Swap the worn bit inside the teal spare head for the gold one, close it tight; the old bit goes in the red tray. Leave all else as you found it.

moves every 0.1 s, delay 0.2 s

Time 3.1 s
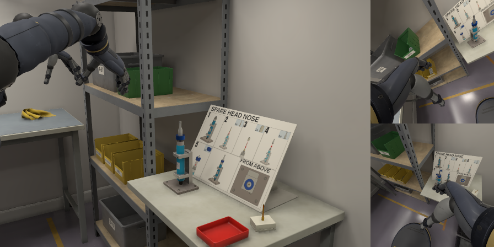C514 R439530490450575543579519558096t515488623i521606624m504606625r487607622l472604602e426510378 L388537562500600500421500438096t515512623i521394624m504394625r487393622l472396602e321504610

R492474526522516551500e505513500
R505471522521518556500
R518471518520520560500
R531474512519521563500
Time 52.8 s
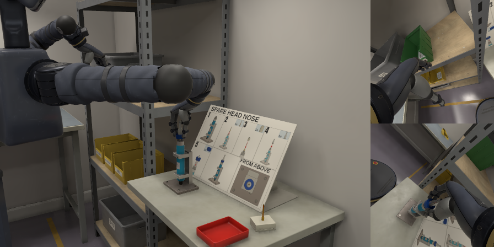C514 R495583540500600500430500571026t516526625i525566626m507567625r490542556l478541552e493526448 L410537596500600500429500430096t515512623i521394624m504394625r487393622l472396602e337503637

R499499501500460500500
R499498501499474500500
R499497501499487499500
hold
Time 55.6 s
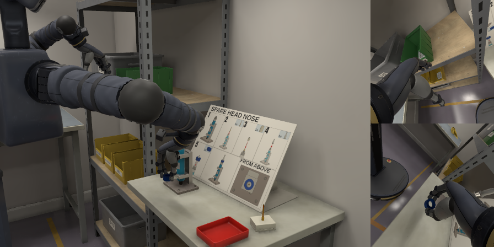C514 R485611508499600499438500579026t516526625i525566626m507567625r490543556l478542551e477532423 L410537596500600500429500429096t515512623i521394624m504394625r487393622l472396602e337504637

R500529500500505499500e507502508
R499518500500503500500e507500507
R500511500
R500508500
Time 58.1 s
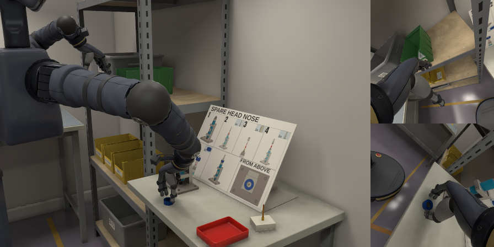C514 R485625508500600500448500585042t515518625i524575626m507575625r490540564l478540557e480533427 L410537596500600500429500430096t515512623i521394624m504394625r487393622l472396602e337503637

R500461500500514501500e480499481
R500462500500517501500e479501481
R500461500500518500500e478502482
R500460501500519500500e480502485
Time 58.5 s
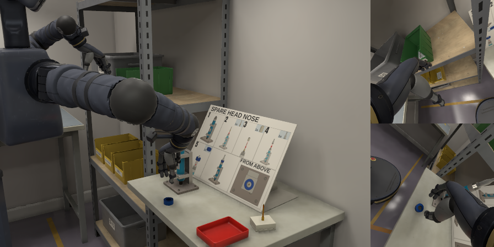C514 R485607508500600500457500590042t515518625i524575626m507575625r490540566l478540559e473532419 L410537596500600500429500429096t515512623i521394624m504394625r487393622l472396602e337504637

R500461501500519500500e484502489
R500461500499518500500e487502491
R500462500499518501500
R501465503500518501500
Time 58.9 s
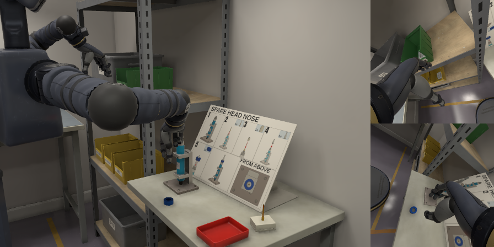C514 R486590508500600500484500599042t515518625i524575626m507575625r490540566l478540559e464532412 L410537596500600500429500430096t515512623i521394624m504394625r487393622l472396602e337503637

R502469507500518500500
R503471512500516500500
R505473519500513500500
R510478531500508500500
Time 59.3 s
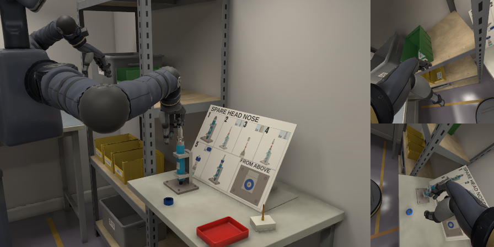C514 R486575509500600500511500599042t515518625i524575626m507575625r490540566l478540559e462533410 L410537596500600500429500430096t515512623i521394624m504394625r487393622l472396602e337504637

R513483542
R515490549
R515496549
R512507540
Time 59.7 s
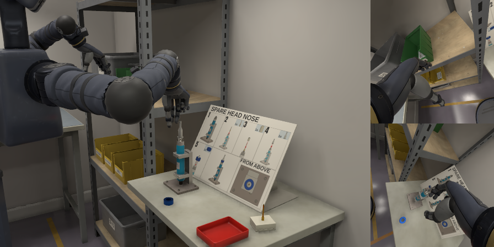C514 R490565522500600500523500597042t515518625i524575626m507575625r490540566l478540559e474530420 L410537596500600500429500429096t515512623i521394624m504394625r487393622l472396602e337504637

R508517528e515495524
R504526514e507499511
R502528504
R500528499
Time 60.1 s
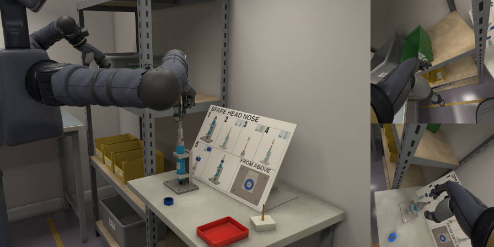C514 R495568539499600499523501597042t515518625i524575626m507575625r490540566l478540559e487527436 L410537596500600500429500429096t515512623i521394624m504394625r487393622l472396602e337504637

R499523499
R499513499
hold
R500500500
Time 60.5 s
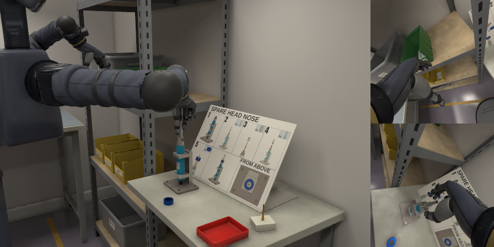C514 R495579540500600500523500597042t515518625i524575626m507575625r490540566l478540559e487529437 L410537596500600500429500430096t515512623i521394624m504394625r487393622l472396602e337504637

R500500500
Rt500505500i500495500m500496500
Ri500494500m500495500
R501500500t499505500i500494500m500495500
Rt499505500i500494500m500495500
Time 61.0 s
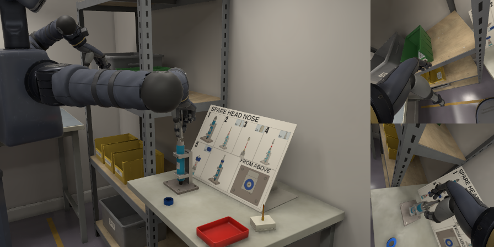C514 R495580540500600500523500597040t516519625i524574626m507575625r490540566l478540559e487529437 L410537596500600500429500430096t515512623i521394624m504394625r487393622l472396602e337504637

Rt500505500i500494500m500495500
Rt500505500i500494500m500495500
Rt500505500i500494500m500495500
Rt500505500i500494500m500495500
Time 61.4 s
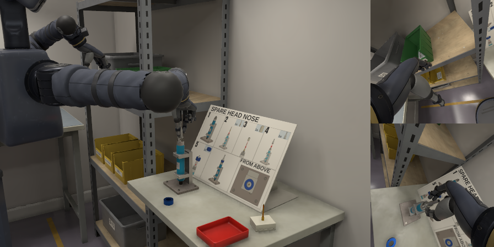C514 R495580540500600500523500597026t515526625i524566626m507568625r490540566l478540559e487529437 L410537596500600500429500429096t515512623i521394624m504394625r487393622l472396602e337504637

Rt500505500i500494500m500495500
Rt500505500i500493500m500495500
Rt500505500i500493500m500495500
Rt500500499i500498499m500495500
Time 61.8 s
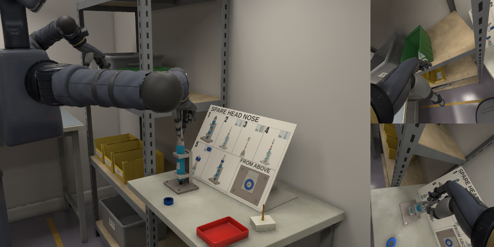C514 R495580540500600500523500597013t515532625i524559626m507561625r490540566l478540559e487529437 L410537596500600500429500430096t515512623i521394624m504394625r487393622l472396602e337504637

Rt500503499i499496499m500499500
Rt501509498i499495498m500498499
Rt501514497i499493498m499497498r500500497l501500498
Rt501512497
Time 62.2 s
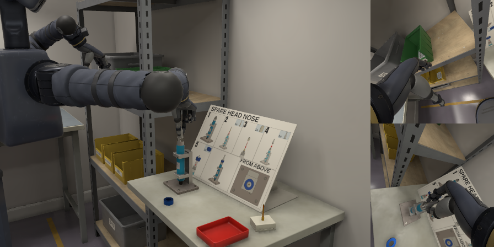C514 R495580540500600500523500597010t515532625i524555626m507557626r490540566l478540559e487529437 L410537596500600500429500430096t515512623i521394624m504394625r487393622l472396602e337504637

R500498500r500500497l501500497
R500491500t502510497m500496498r500500497
R500483500l500500498
R500479500t502509497r500500497l500500498
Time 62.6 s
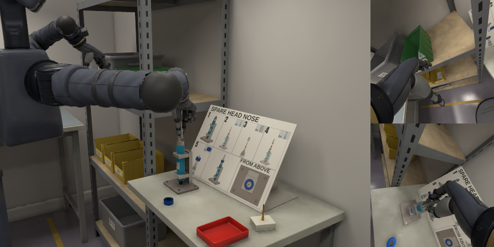C514 R495580540500600500523500597007t514535625i525554626m506558626r490540563l479540557e487529437 L410537596500600500429500430096t515512623i521394624m504394625r487393622l472396602e337504637

R500478500
R500477500i498495498r500501497l500501498
R500478499
R501482491
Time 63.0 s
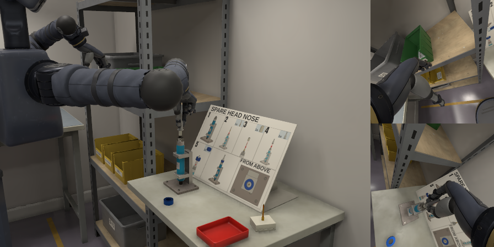C514 R495572540500600500523500597007t515535624i525554626m506558625r490540560l479540554e487528437 L410537596500600500429500430096t515512623i521394624m504394625r487393622l472396602e337504637

R503487479m500495498r500501498l500501498
R505495464
R506504453
R507513450
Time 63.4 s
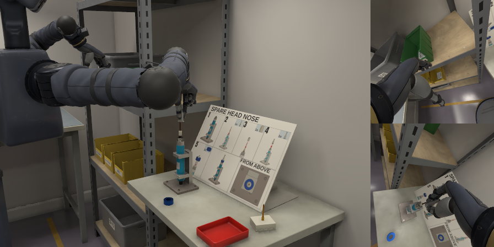C514 R496564536500600500523500597007t515535624i524554626m506558625r490541558l478541553e485527433 L410537596500600500429500430096t515512623i521394624m504394625r487393622l472396602e337504637

R507520453
R505531462
R503542473
R502549486
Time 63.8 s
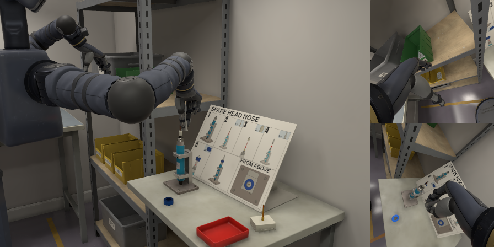C514 R499569516500600500523500597007t515535624i524554626m506558625r490542556l478542551e471531417 L410537596500600500429500430096t515512623i521394624m504394625r487393622l472396602e337504637

R501552495e498502499 Le501500500
R501553499
R501552500t502511497i498494498m500494497r499501500
R499553499t502512497i498493498
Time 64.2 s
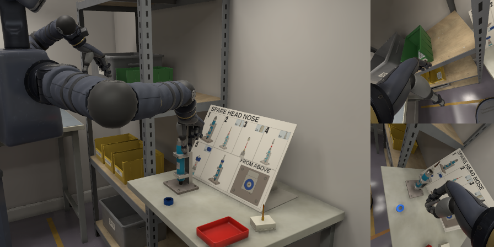C514 R500589508500600500523500597007t515535624i524554626m506558625r490542556l478542551e465531412 L410537596500600500429500429096t515512623i521394624m504394625r487393622l472396602e337504637

R499552499m500493497
R499547500t502512496r500501499
R499541500i498493497
R499529500
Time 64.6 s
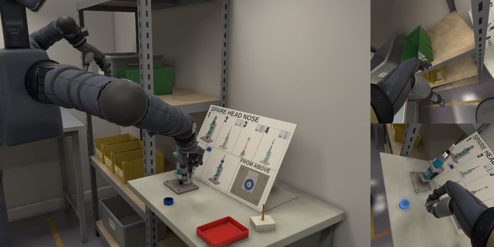C514 R500612508500600500523500597006t515535625i524554626m506558625r490542556l478542551e470531417 L410537596500600500429500430096t515512623i521394624m504394625r487393622l472396602e337504637

R500518500
R500511500t502511497i498495498m499494497
R500508500t502509498m499495498
R500505500m500495498
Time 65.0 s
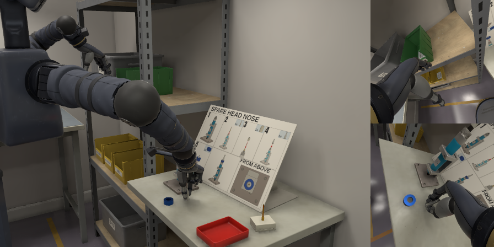C514 R500625508500600500523500597006t515535624i524553626m507558625r490543556l478542551e476533422 L410537596500600500429500430096t515512623i521394624m504394625r487393622l472396602e337504637

Ri499495498
Rm500496498
hold
Rt501507498i499497499m500497499
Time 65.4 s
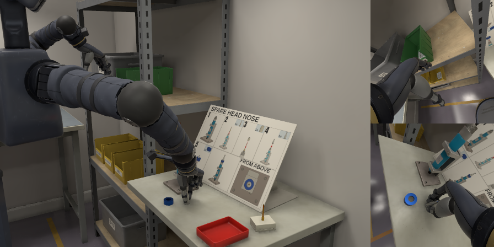C514 R500628508500600500523500597007t515534625i524554626m506558625r490543556l478542551e477533423 L410537596500600500429500430096t515512623i521394624m504394625r487393622l472396602e337504637

Rt500502500i499499500m500499500
Rt500499500i500501500m500501500
Rt500498500i500502500m500502500
Rt500497500i500503500m500503500
Rt500496500i500504500m500504500
Rt500491500i500514500m500511500r500498504l501498502
Rt500493499m500508500r500499503l501497503
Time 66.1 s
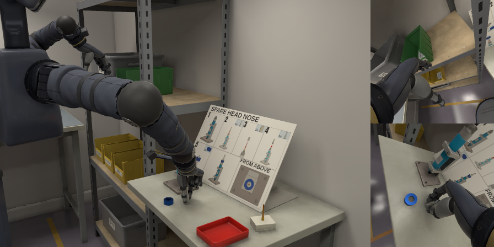C514 R500628508500600500523500597012t515532625i524556626m506560625r490543556l478542551e477533423 L410537596500600500429500430096t515512623i521394624m504394625r487393622l472396602e337504637

Rt500496499i499509499r500498507l500498505
Rr500500504
Rr500500503l501500503
Rr500500502l501500502
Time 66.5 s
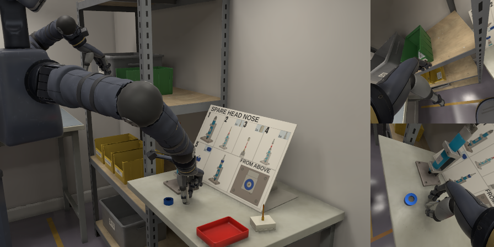C514 R500628508500600500523500597030t515524624i524569626m506569625r490541560l479539554e477533423 L410537596500600500429500429096t515512623i521394624m504394625r487393622l472396602e337504637

R500498500r500500502
R500487500r500500502l500500502
R500474500
R500463499r500499501
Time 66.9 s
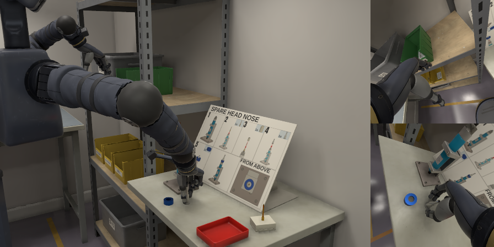C514 R500627508500600500523500597031t515524624i523570625m506569625r490541564l479539558e477533423 L410537596500600500429500430096t515512623i521394624m504394625r487393622l472396602e337504637

R500458500r500499501
R499463500e486499489
R500472500e490501492
R500485500e495501497
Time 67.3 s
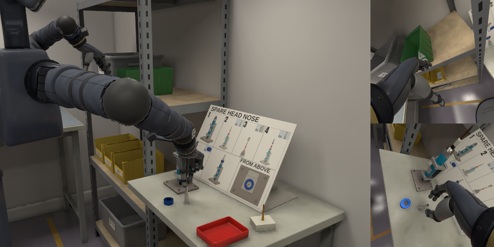C514 R500611508500600500523500597031t515524624i523570625m506569625r490540566l479539559e471531417 L410537596500600500429500430096t515512623i521394624m504394625r487393622l472396602e337504637

Re497500499
hold
hold
hold
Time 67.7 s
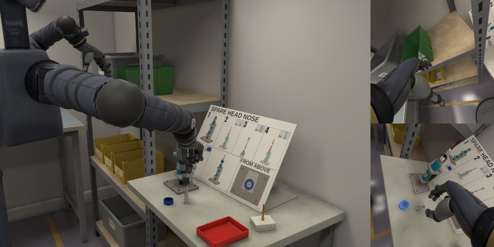C514 R500606508500600500523500597031t515524624i523570625m506569625r490540566l479539559e468531415 L410537596500600500429500430096t515512623i521394624m504394625r487393622l472396602e337504637

Rt500496501i500505502m500496498
Rt500486502i498517503m499483486
Rt500473501i494527501m499476469
Rt501470498i494528497m500480460
Rt501478497i494519496m501493469
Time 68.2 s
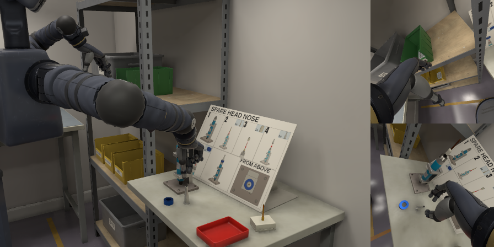C514 R500606508500600500523500597036t514519625i523577627m506563621r490540566l479539559e468531415 L410537596500600500429500430096t515512623i521394624m504394625r487393622l472396602e337504637

Rm501499481
Rm501500491
hold
Rt500499500
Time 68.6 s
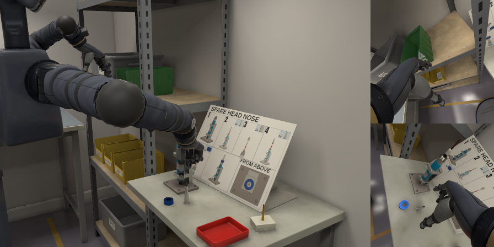C514 R500606508500600500523500597070t515489623i516605624m506544579r490540566l479539559e468531415 L410537596500600500429500430096t515512623i521394624m504394625r487393622l472396602e337504637

R500495500500500501500t500506501i500488502
R501485500501500502500t500511501i500482502
R501473500501500504500t500514501i500484501
R501462500501500506500t500511501i500489500
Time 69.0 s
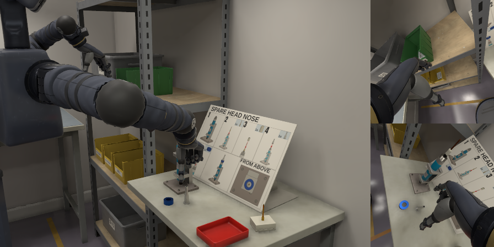C514 R500605508499600500523500597070t515489623i515603624m507543575r490540566l479539559e468531415 L410537596500600500429500429096t515512623i521394624m504394625r487393622l472396602e337504637

R501454500501500507500i500489500
R501450501502500507500t500504498i500488500
R501450504502500508500t500508499i500488500
R500453512502500509500t500510500i500488500
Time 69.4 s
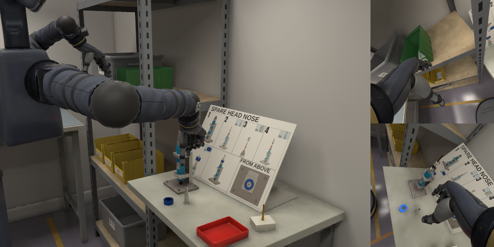C514 R500590508492600502523500597045t515504625i515583626m507543575r490540566l479539559e466531413 L410537596500600500429500430096t515512623i521394624m504394625r487393622l472396602e337504637

R498459523502500508500t500511500i500495500
R496470535t500511500i500495500
R495481544t500510500
R494491549i500499500
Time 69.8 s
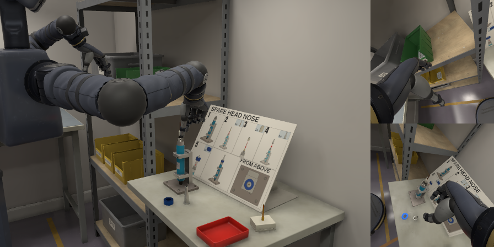C514 R500570513480598505523500597028t515514625i515569626m507543574r490540566l479539559e470531416 L410537596500600500429500429096t515512623i521394624m504394625r487393622l472396602e337504637

R494498547i500494499m500500499e527492535
R495507540i499499500m499500500e521494530
R496514528t500503499i500497499e514497522
R497519513t500504500i500502500e506501510
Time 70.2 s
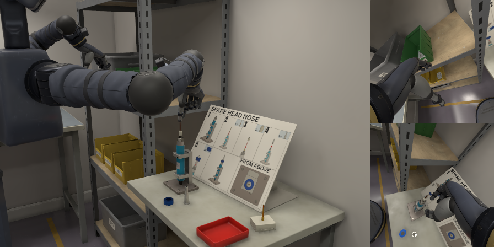C514 R497564533479598504523501597017t516523625i516567626m507543574r490540566l479539559e483528430 L410537596500600500429500429096t515512623i521394624m504394625r487393622l472396602e337503637

R499520503
R499521499t499501500
R500521499
R500520500
